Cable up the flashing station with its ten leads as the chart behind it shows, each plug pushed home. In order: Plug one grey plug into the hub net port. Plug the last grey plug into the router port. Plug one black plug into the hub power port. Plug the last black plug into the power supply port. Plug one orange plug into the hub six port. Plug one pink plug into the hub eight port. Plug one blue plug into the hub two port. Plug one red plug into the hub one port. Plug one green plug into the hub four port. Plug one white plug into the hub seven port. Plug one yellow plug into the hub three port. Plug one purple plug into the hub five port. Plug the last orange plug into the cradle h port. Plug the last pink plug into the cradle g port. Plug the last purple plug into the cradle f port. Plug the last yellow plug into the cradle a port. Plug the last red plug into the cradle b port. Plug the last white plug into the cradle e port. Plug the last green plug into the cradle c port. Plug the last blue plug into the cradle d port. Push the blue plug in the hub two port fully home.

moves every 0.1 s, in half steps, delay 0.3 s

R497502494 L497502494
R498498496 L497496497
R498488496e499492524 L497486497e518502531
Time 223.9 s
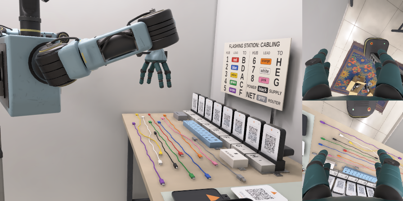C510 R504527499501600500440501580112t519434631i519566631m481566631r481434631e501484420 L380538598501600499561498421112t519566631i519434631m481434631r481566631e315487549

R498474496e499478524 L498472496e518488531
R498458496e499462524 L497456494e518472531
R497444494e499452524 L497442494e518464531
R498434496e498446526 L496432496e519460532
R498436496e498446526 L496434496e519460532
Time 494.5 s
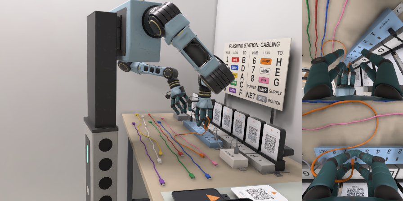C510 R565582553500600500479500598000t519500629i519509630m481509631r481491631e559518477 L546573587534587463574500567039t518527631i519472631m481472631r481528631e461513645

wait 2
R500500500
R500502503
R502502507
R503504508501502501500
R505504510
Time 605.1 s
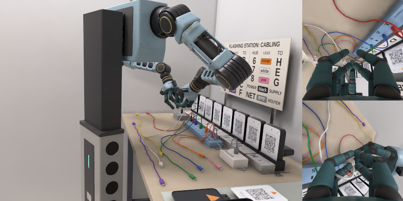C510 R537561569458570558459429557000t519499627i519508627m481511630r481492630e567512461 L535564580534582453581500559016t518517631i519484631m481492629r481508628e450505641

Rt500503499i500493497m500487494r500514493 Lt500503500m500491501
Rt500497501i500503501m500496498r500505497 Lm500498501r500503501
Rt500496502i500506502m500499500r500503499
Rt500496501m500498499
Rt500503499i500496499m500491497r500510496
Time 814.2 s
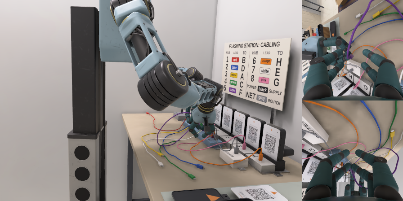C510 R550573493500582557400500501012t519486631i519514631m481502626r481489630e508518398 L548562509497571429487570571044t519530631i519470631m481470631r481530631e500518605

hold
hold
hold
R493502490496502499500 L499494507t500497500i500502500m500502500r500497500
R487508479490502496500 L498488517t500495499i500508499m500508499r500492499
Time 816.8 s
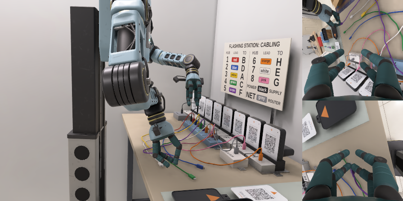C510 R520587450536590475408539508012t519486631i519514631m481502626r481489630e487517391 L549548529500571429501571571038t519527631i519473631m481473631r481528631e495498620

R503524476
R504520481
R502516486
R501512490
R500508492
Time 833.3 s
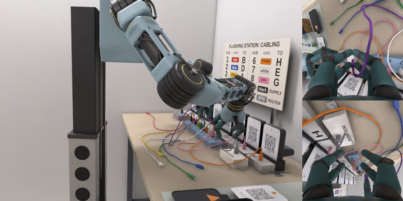C510 R578571489500585553400499503039t519472631i519528631m481528631r481473631e520518409 L560561515502589454491546588000t519506631i519493630m481491632r481511631e512517600

L564522546548490504500
L558542541541492503500
L548566531528494502500
L537584521517496499500
L529586513
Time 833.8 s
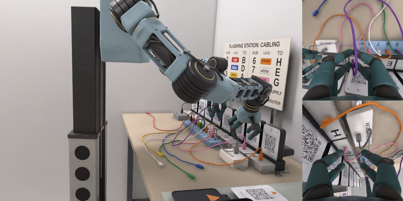C510 R591573491502587550400499505039t519472631i519528631m481528631r481473631e529516418 L575563526501599487482513597000t519506631i519493630m481491632r481511631e525514592

L523572508504500498500
L519552504
L513532501
L507518501t500489494i500518491m500522489r500479490
L503508500t500479487i500531479m500535476r500466477
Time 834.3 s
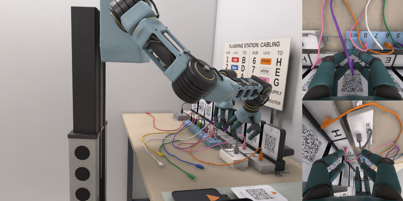C510 R591573491502587550400500505039t519472631i519528631m481528631r481473631e528516418 L583578531499600500479500598000t519506631i519493630m481490632r481511631e528515584

Lt500475483i500536471m500540468r500460469
Lt500477483
Lt500482488i500528479m500534476r500466477
Lt500489493i500520486m500526484r500474485
Lt500495497i500511493m500518491r500482492
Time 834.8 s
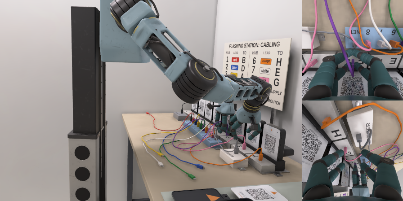C510 R591573491502587550400500505039t519472631i519528631m481528631r481473631e528516418 L585582531500600500479500598000t519504629i519495630m481492631r481509631e529516582

Lt500501500i500501499m500508497r500492497
Lt500503501i500498500m500506498r500494498
L498498496i500498500
L500498492
L502498483t500490495i500514492m500521488r500479489
L505498477t500480488i500528480m500535476r500466477
L506498476t500477484i500533474m500540468r500460469
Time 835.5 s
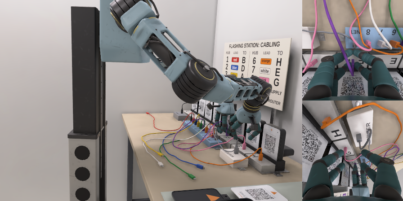C510 R591573491502587550400500505039t519472631i519528631m481528631r481473631e528516418 L585582531500600500479500598000t519508630i519493629m481491632r481511632e529516582

L505498480t500483489i500525482m500534476r500466477
L502498486t500490494i500517489m500526484r500474485
Lt500497498i500508496m500518491r500482492
Lt500503502i500498501m500508497r500492497
L499500499t500504502i500495502m500506498r500494498
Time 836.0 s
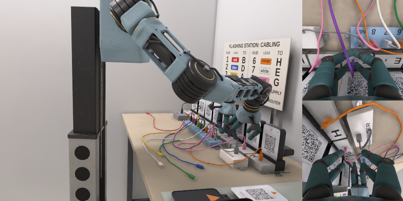C510 R591573491502587550400500505039t519472631i519528631m481528631r481473631e528516418 L586582527500600500479500598000t519505628i519495627m481492631r481510631e531516578

hold
Lt500498498i500504497m500513493r500487494
Lt500485492i500521487m500528483r500472484
Lt500476485i500533475m500540469r500460470
Lt500480488i500528480m500537472r500462473
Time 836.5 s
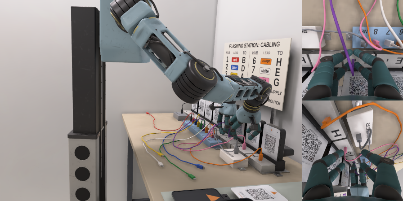C510 R591573491502587550400500505039t519472631i519528631m481528631r481473631e528516418 L587582526500600500479500598001t519509630i519492629m481491632r481511632e531516578

Lt500487492i500519487m500530480r500470480
Lt499494497i500511494m500522488r500478488
Lt499500500i500501499m500513494r500487494
Lt500505502i500494503m500506498r500495498
Lr500494498
Lt500502501i500497501m500508496r500492497
Lt500489494i500516491m500524486r500476487
Lt500478487i500530478m500537473r500463474
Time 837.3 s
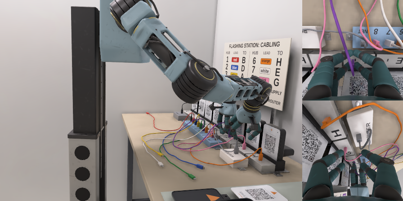C510 R591573491502587550400500505039t519472631i519528631m481528631r481473631e528516418 L587582526500600500479500598000t519508628i519494627m481491632r481511631e531516578

Lt500477485i500532475m500540468r500459469
Lt500484490i500523483m500534475r500465476
Lt500490495i500515491m500527484r500473484
Lt500496499i500506497m500518491r500481491
Lt500503502i500497502m500509496r500491496
Lt500505503i500493503m500506498r500494498
hold
Lt500498499i500502499m500511495r500488495
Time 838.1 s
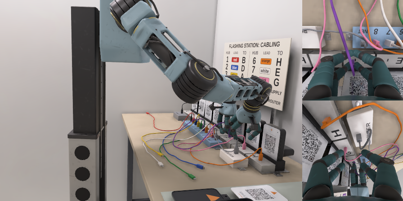C510 R591573491502587550400500505039t519472631i519528631m481528631r481473631e528516418 L587582526500600500479500598000t519506627i519496626m481492631r481510631e531516578

Lt500485492i500520488m500527484r500473484
Lt500476485i500533476m500539471r500461472
Lm500539470r500461471
Lt500486492i500521486m500532478r500468479
Lt500493496i500512493m500524486r500476487
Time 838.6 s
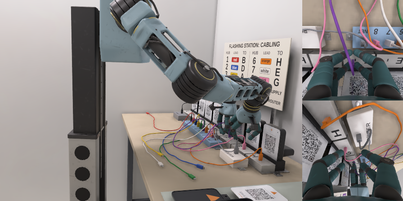C510 R591573491502587550400500505039t519472631i519528631m481528631r481473631e528516418 L587582526500600500479500598000t519507628i519494627m481492631r481510631e531516578

Lt500499500i500503499m500515493r500485493
Lt500505503i500494503m500506498r500494498
Li500494503r500494498
hold
Lt500494497i500508496m500517492r500483492
Lt500482490i500525485m500531480r500469481
Lt500475483i500534473m500540467r500459468
Lt500482489i500526481m500536473r500464474
